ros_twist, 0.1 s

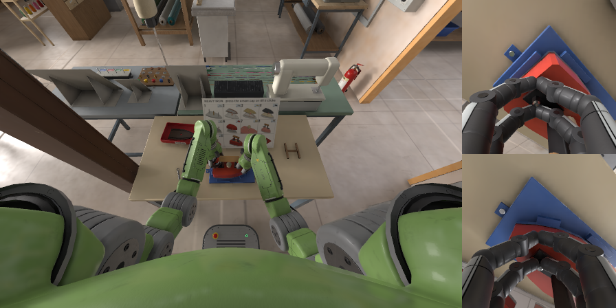R 438 -76 87, 8 8 -99, -66 76 1, 0, tips 18 -5 144, 18 5 144, -18 9 145, -18 -8 145. L 466 79 87, -9 -9 -99, 70 -72 0, 0, tips 18 3 145, 18 -9 144, -18 -6 143, -18 1 142. Base. Head 0 60. Camera 93 -5 827, 50 0 -87, 0 -100 0

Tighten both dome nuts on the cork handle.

right_twist: {linear: {x: 0.001, y: 0.009, z: 0.001}, angular: {x: 0.05, y: 0.02, z: -0.04}}
right_gripper: {position: 0.000}
right_thumb: {thumb_x: 0.000, thumb_y: -0.080, thumb_z: 0.052}
right_index: {index_x: 0.000, index_y: 0.092, index_z: 0.093}
right_middle: {middle_x: 0.000, middle_y: 0.085, middle_z: 0.091}
right_ring: {ring_x: 0.000, ring_y: -0.085, ring_z: 0.092}
left_twist: {linear: {x: 0.000, y: 0.000, z: 0.000}, angular: {x: 0.00, y: 0.02, z: -0.14}}
left_gripper: {position: 0.002}
left_thumb: {thumb_x: 0.000, thumb_y: 0.039, thumb_z: 0.010}
left_index: {index_x: 0.000, index_y: -0.023, index_z: 0.000}
left_middle: {middle_x: 0.000, middle_y: -0.025, middle_z: -0.002}
left_ring: {ring_x: 0.000, ring_y: 0.026, ring_z: 0.002}
cmd_vel: {linear: {x: 0.000, y: 0.000}, angular: {z: 0.00}}
head: {pan: 0.00, tilt: 0.00}
